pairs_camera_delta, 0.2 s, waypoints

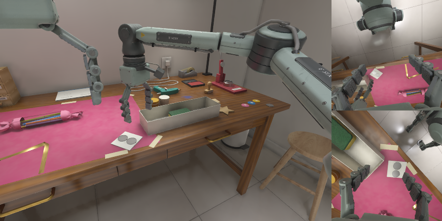R -92 7 546, 0 88 47, -54 40 -75, 95. L -168 0 230, 0 89 47, -90 20 -39, 116. Camera 359, 0 -89 -47

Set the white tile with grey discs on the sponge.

R: position x=-27 y=+21 z=-12 rotation rx=-0.4 ry=-4.9 rz=-2.8 | L: position x=+0 y=+0 z=+0
